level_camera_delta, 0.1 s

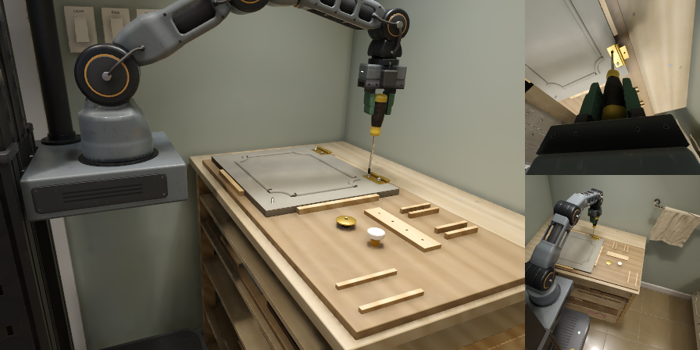R 281 154 924, -1 100 -1, 99 1 13, 32. Base. Camera 362, 0 33 94, 100 -1 0

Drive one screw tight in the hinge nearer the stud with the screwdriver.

R501503501501467501469 B500500500
